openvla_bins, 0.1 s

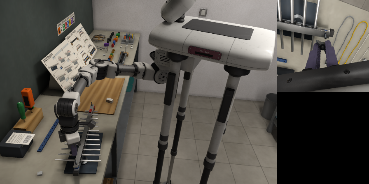R -267 245 970, -3 85 53, 43 49 -76, 13. Base. Camera 917, 4 -85 -53

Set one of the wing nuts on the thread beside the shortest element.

128 129 128 128 128 128 0 128 128 128
